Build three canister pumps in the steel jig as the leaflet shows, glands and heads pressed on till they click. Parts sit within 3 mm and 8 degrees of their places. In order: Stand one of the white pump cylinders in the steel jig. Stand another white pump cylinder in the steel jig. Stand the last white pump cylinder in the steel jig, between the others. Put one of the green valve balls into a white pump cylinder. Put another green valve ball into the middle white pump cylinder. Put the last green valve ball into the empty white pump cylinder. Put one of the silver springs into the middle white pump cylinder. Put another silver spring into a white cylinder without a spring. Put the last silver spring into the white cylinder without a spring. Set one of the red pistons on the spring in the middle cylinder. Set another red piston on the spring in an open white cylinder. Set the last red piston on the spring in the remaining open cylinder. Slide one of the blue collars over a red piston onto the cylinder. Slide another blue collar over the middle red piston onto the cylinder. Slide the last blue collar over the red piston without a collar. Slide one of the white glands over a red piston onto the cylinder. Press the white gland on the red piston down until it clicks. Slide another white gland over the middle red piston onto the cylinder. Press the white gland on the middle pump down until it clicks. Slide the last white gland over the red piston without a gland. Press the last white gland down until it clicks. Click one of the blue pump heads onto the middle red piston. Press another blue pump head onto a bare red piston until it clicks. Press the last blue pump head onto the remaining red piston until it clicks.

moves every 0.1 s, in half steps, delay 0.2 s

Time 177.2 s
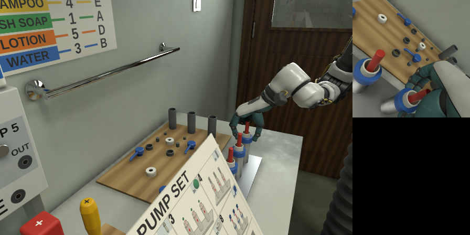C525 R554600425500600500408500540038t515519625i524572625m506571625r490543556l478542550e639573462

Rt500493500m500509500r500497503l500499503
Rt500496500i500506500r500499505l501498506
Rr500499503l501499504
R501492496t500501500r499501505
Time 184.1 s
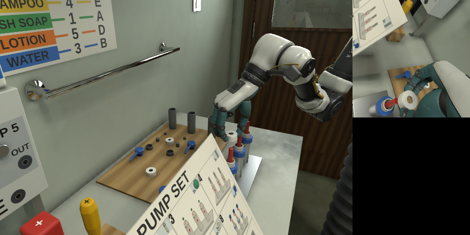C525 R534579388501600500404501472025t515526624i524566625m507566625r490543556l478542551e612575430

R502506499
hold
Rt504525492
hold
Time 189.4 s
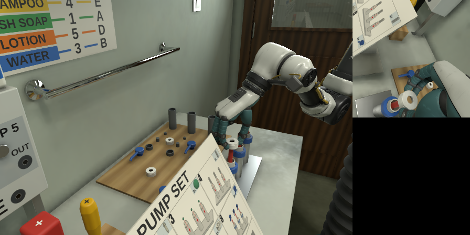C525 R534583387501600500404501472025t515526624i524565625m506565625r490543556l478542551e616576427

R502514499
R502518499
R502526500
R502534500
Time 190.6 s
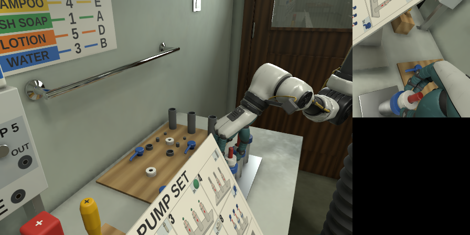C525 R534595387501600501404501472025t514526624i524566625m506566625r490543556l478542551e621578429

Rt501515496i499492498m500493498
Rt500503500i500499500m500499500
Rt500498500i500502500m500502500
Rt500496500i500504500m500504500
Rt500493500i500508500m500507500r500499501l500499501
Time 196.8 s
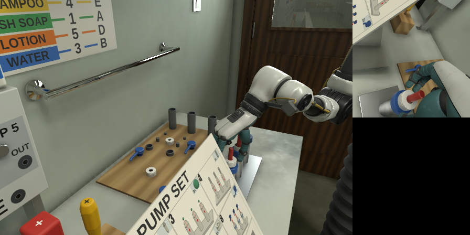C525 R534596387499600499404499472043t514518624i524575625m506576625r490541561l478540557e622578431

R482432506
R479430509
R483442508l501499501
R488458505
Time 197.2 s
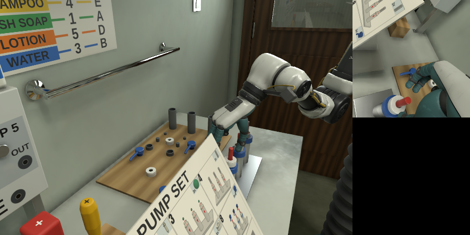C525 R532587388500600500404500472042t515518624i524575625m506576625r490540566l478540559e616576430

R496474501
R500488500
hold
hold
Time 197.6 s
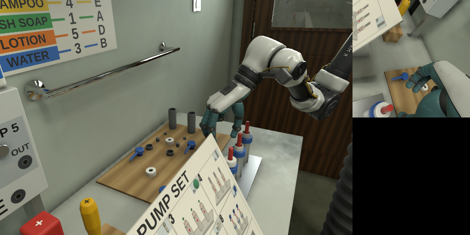C525 R529579390500600500404500472042t515518624i523575625m506576625r490540566l479539560e609574431

hold
Ri500501500
Rt500495501i499507501m500492497
Rt499484501i496518501m499476482
Rt500475500i494522500m499471465
Rt500475498i494520498m500479459
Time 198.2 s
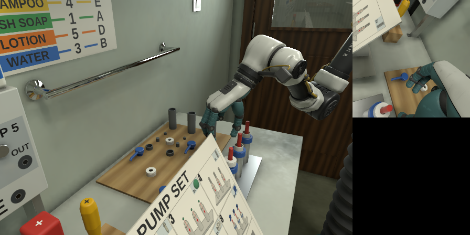C525 R529578390500600500404500472044t515516625i523579626m506571623r490540566l479539560e609573431

Ri495514497
Rm501497483
Rm501499492
hold
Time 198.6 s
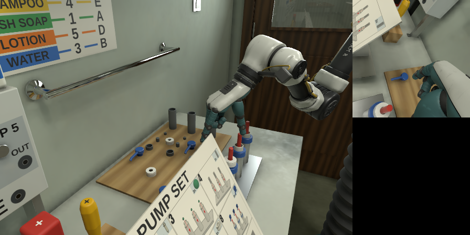C525 R529578390500600500404500472070t515489624i516604624m506545580r490540566l479539560e609573431

Rt500499500
Ri502500500m499500508
Ri505500500m498508528
Ri507500500m499535546
Ri507502500m500559541
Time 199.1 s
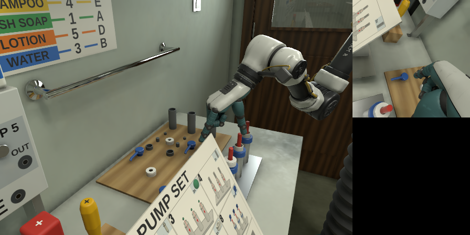C525 R529578390500600500404500472072t515488623i515605624m506544576r490540566l479539560e609573431

Ri504504499m501547523
Rm502529504
Rm501513499
hold
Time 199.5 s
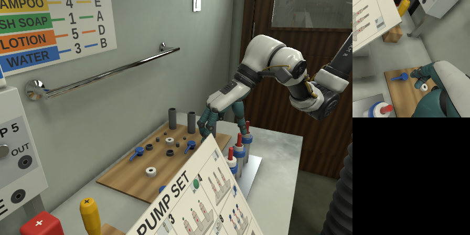C525 R529578390500600500404500472096t515488623i523604625m505594626r490540566l479539560e609573431

R500498502t500509501i500490501m500488500
R495502511500498500500t500516501i500488501m500487500
R487510528t500515501i500487500m500488500
R476520547t500512500i500489500m500488500
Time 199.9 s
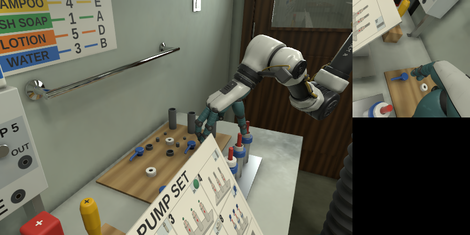C525 R529578390500600500404500472096t515489623i523604625m506603625r490540566l479539560e609573431

R467530566i500488500m500489500
R457536580500498500500t500507500i500494500m500495500
R453540587t500506500i500495500m500496500
R452540591t500504500i500499500m500498500
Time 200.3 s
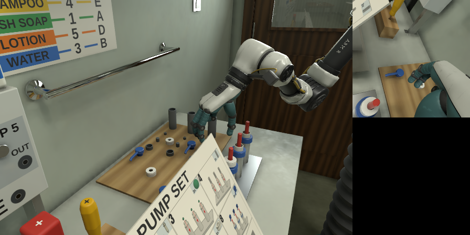C525 R524583398500600500404501471064t515506624i523587625m506585625r490540566l479539560e606570446

R453540589498498501500i500498500
R453542589t500506500i500497500m500497500l500500499
R450544590t500501500i500499500m501500500l500501500
R451544589l500501500
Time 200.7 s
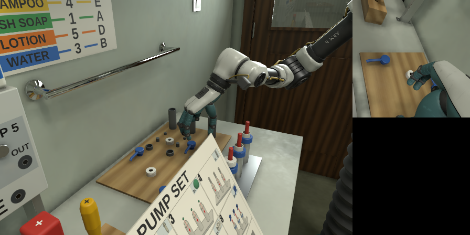C525 R514591416501600500405501469055t515512624i523582625m506581625r490540566l479539560e602559468

R451544589501498502500m500501500
R452546589
R452548589t500499500l500499500
R453546585500498500500
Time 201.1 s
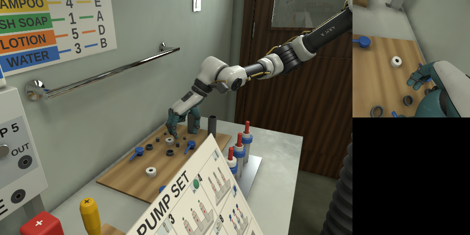C525 R504601433501600500405500468053t515513624i523581625m507581625r490540566l479540560e600550477

R455546579
R462544569
R473536549
R487524528
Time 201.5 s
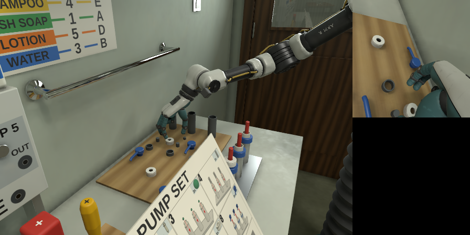C525 R494611451501600500406501467054t515513624i523581625m506581625r490540566l479539560e595549474

R495514511
hold
hold
hold
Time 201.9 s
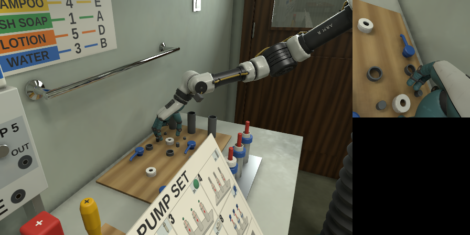C525 R490617458501600500406501467054t515512624i523581625m506581625r490540566l479539560e591549469

hold
hold
R504494499
hold
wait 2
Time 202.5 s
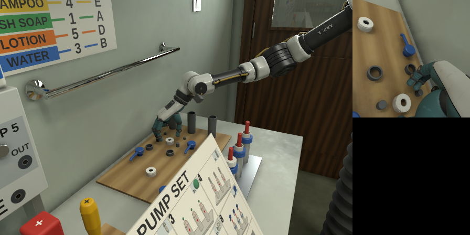C525 R490617458501600500406500467054t515512624i523581625m506581625r490540566l479539560e591550469

R504504499500498502500t500505500i500495500m500495500
R504512499
R504518499t500505500i500495500m500495500
R502516499t500504500i500495500m500495500
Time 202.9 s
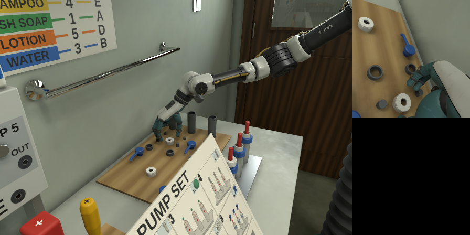C525 R490618458500600500406500466050t515514624i523579625m506579625r490540566l479539560e591550469

R502512499t500504500i500495500m500495500
R502508500t500504500i500495500m500495500
Rt500504500i500495500m500495500
Rt500504500i500495500m500495500
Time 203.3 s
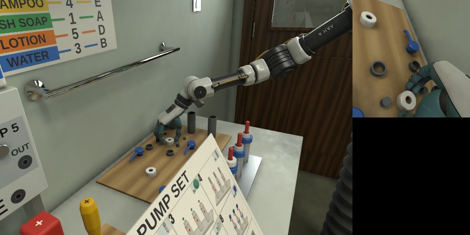C525 R490622458500600500406500466038t515519624i523573625m506573625r490540566l479539560e590551466

Rt500504500i500495500m500495500
Rt500504500i500495500m500495500
Rt500499500i500499500m500495500
Rt500504499i500498499m500498499
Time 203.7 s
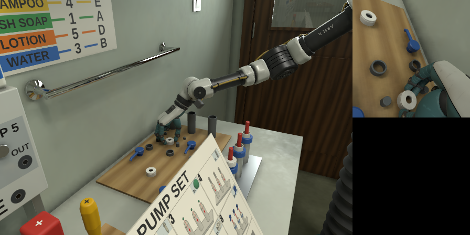C525 R490622459500600500406500466029t515523625i523567626m506566625r490540566l479539560e590551466

Rt501514497i499494498m500495498r500500498l500501498
R505490497502502500500t501516496m500496498r500500497l501500497
R508478494502504500500t501517496i499492498m500494498l501501497
R516460487502506500500t501517496m500494497r500500497l501501497
R529444474500506500500i499491498m500493497r500500497
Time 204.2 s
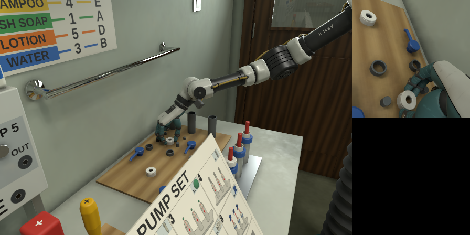C525 R490622459500600500406500467026t515524624i523566625m506565625r490540564l479539558e591551466

R546432458500506500500l500500498
R558428443500508500500t502518495i499490497m500492497r500500497l500500498
R566428434500508500500t502521494i499489497m499491497l500500498
R572430430498508500500t503523493i498487496m499490496r500501497l500501498
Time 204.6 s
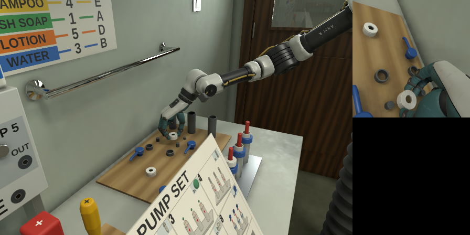C525 R495613454499600501404500471026t515525624i524567625m506565625r490540561l479540555e597549476

R574432428499506498500l500501498
R574436428499508498500
R572438428500508498500r499501499l500501498
R572442428500508498500
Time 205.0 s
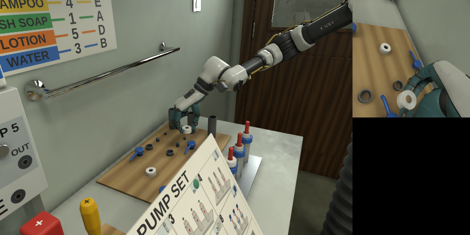C525 R509600441499600501403499476025t515525624i523566625m506565625r491541558l479541552e602540488

R573444424500506498500
R575448424500506500500r500501499
R575452424498506500500
R570460427500508498500
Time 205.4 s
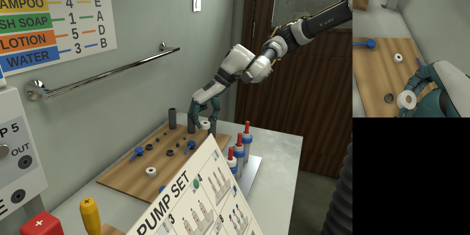C525 R523589427499600501402499481025t515525624i523566625m506564625r490542557l478542551e603537491

R565468432500506498500
R560484435500506498500
R551498447
R532510463500504498500
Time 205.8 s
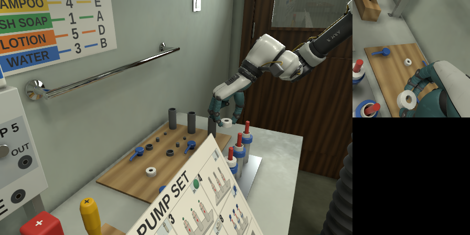C525 R537580413499600500401499486025t515525624i523566625m506564625r490543556l478542550e612560474

R515512483t501519495i499489497m500493498
R503510495t501515496i499491498m500495498
hold
hold
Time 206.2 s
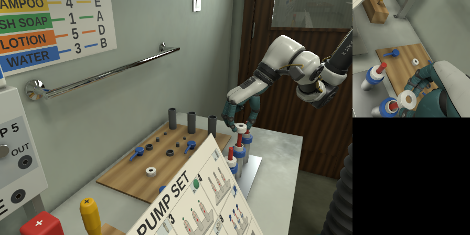C525 R544581406500600500401500488025t515525624i523566625m506565625r490543556l478542550e621574453

Rm500494498
R503496497
hold
hold
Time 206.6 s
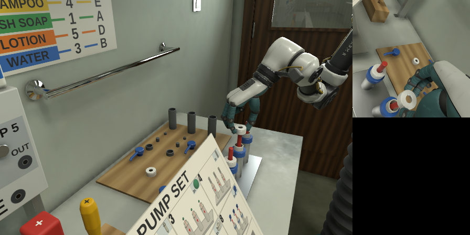C525 R544582406500600500401500488026t515526624i524567626m506565625r490543556l478542550e622574453

R502500500
hold
R502502500
R502502499
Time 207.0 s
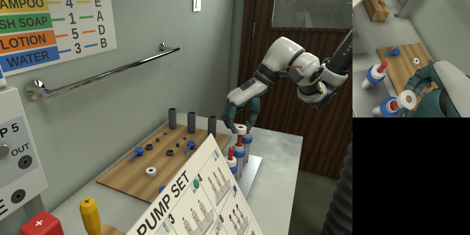C525 R544582406500600500401500488026t515526624i524567626m506565625r490543556l478542550e622574453

R502504499
R501506496
R500514498
R500522498
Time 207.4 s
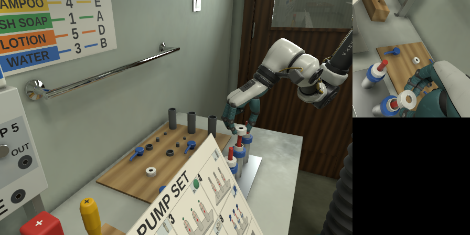C525 R544583406500600500401500488026t515526624i524567626m506565625r490543556l478542550e622574454

R502530499
R501538496
R501538496
R500534498
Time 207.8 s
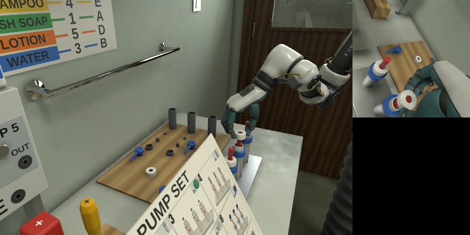C525 R544588406500600500401500488026t515526624i524567626m506565625r490543556l478542550e625574454

R502524499
R502518499
R500512498
R500510498
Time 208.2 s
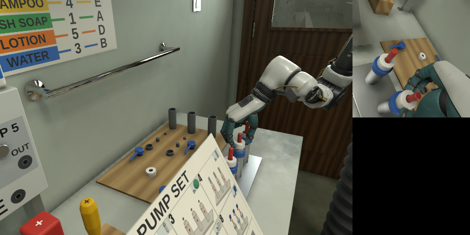C525 R544595406500600500401500488026t515526624i524567626m506565625r490543556l478542550e629575453

R502510499
R502514499t502518495i499489496m500493497
R500518498t502520494i498488496m500492497
R502518499t503523493i498487496m500491497
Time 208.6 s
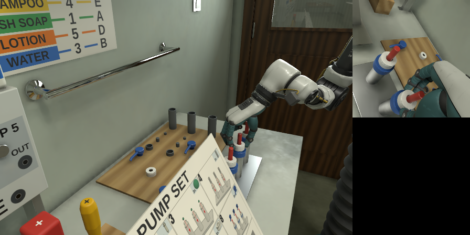C525 R544596406499600500401499488025t515525624i524567626m506565625r490543556l478542550e630576453

R502516499
R502512499
R502504499
R502496499
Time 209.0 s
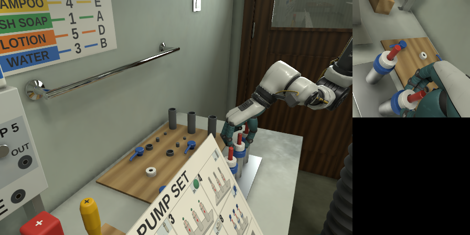C525 R544597406499600500401499488025t514525624i523566625m506564624r490543556l478542550e630576453

R502494499
hold
hold
R503490497t503515496i499490497m500495498
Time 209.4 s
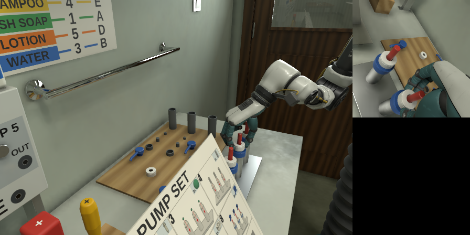C525 R544597406500600500401500488025t514526624i523566625m506564624r490543556l478542550e630576453

R500480498
R500462498
R500448498
R502440499
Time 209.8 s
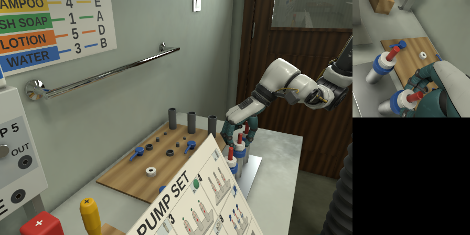C525 R544595406500600500401500488025t515526624i524567625m506565625r490543556l478542550e629576453

R502444499
R500458498t501515496
R501474496
R501488496
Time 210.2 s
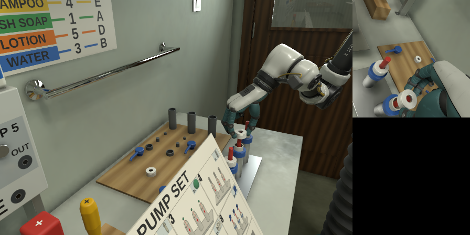C525 R544585406500600500401500488025t516525624i524567625m506565625r490543556l478542550e624574454

hold
hold
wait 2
R500498498
hold
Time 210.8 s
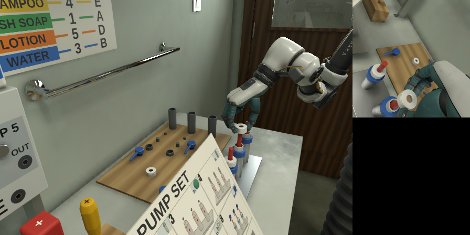C525 R544582406500600500401500488025t515525624i524567625m506565625r490543556l478542550e622574453

R500498498
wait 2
R500500498
R502502499
R502504499
R502504499
R500504498
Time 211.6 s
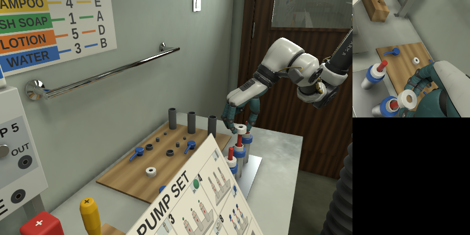C525 R544583406500600500401500488025t515525624i524567625m506565625r490543556l478542550e622574454

R500508498
R501512496
R503518497
R503528497
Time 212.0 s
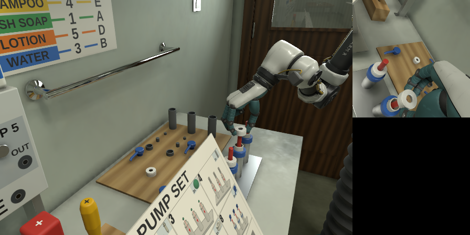C525 R544585406500600500401500488025t515525624i524567625m506565625r490543556l478542550e623574454

R502536499
R500536498
R500532498
R500524498
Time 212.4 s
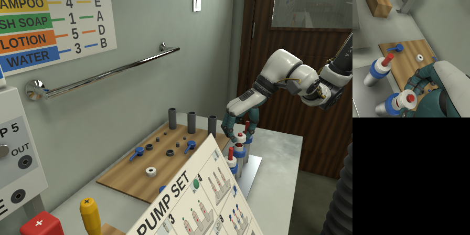C525 R544591406500600500401500488025t515525624i524567625m506565625r490543556l478542550e626575453

R502516499
Rt502517496i498489497
Rt502515496m501495499
hold
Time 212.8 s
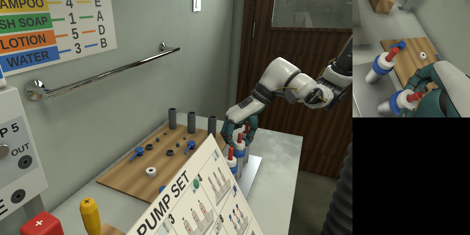C525 R544595406500600500401500488025t515525624i524567625m506565624r490543556l478542550e629575453

hold
Rt501508499i499495499m500497499
Rt500500501i500499500m499500500
Rt500498500i500502500m499502500
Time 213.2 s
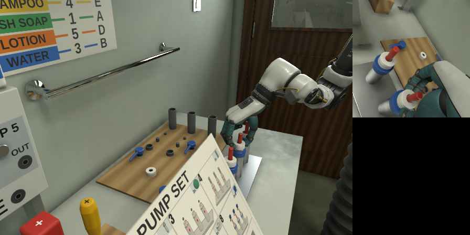C525 R544596406500600500401500488026t515525624i523567625m507565625r490543556l478542550e630576453

Rt500496500i500504500m500504500
R500498498t500494500i500507500m500508500r500499502l500499501
Rt500495500i500506500m500508500r500497503l501498505
Rt500497500r500498506l500499504
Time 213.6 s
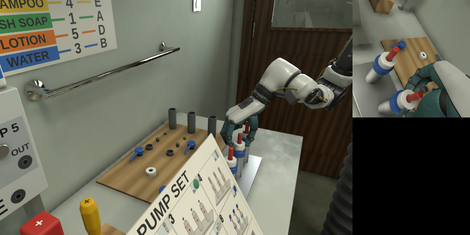C525 R544596406500600500401500488032t515522624i523570625m506568625r490543556l478542550e630576453

Ri500501500m500502500r500499504l501498504
Rl500499504
R501496496r500500502l501499504
Rr500500502
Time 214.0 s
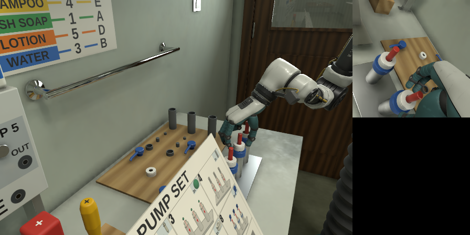C525 R544596406500600500401500488042t515518624i524575625m506575625r490540561l479540555e629576453

R501496496r500500502
Rt500501500r500500502l500500501
R500496498r500500502
Rr500500502
hold
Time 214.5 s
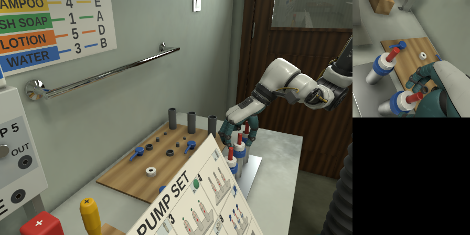C525 R544595406500600500401500488041t515519624i524575625m506575625r490540565l479539559e629576452

hold
Rt500505500i500495500m500495500
hold
Rt500505500i500495500m500495500
Rt500504500i500495500m500495500
Rt500504500i500495500m500495500
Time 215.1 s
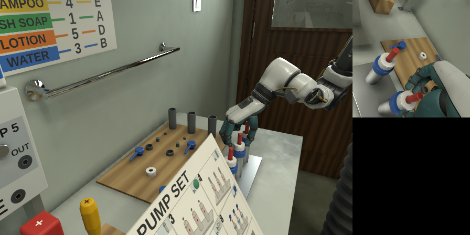C525 R544595406500600500401500488033t515523624i524571625m506571625r490540566l479539559e629576452

Rt500499500i500495500m500495500
Rt501505499i500497499m500498499
Rt502517496i499493498m500494498r500500498l500500498
Rt503529490i498489496m500490495r500500497l501500497
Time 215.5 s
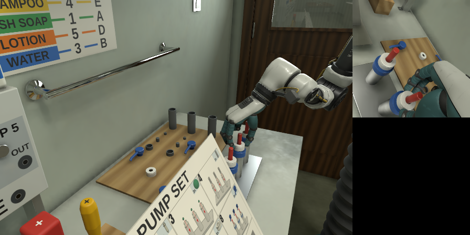C525 R544595406500600500401500488029t515523625i524567626m506566626r490540566l479539559e629576452

Rt503531489i498486496m500488495
Ri498484495m500486494r500500497l501501497
Rr500500497
Rt503528490l500500498
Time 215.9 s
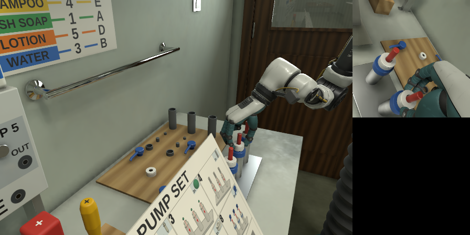C525 R544595406500600500401500488025t515527624i524567625m506567625r490540563l479539557e629576452

Rr500500497l500500498
hold
Rr500501497l500501498
R500500498
R500504498
R500506498r499501499l500501499
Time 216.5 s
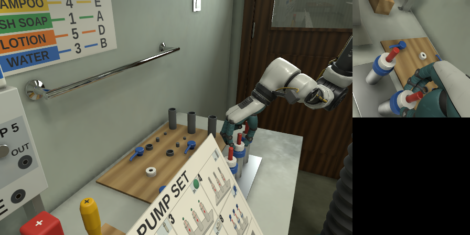C525 R544595406500600500401500488025t515527624i524567625m507566625r490540559l479540553e629576452

R500510498
R502514499
R502518499r500501499l500501499
R502522499
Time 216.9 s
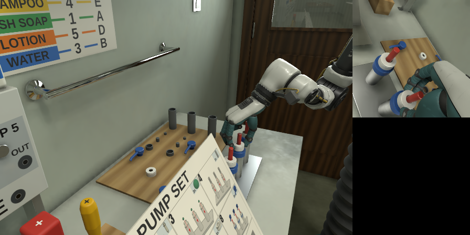C525 R544596406499600500401499488025t515527624i524566625m507566625r490541557l478541552e630576452

R502526499
hold
R502520499
R502508499
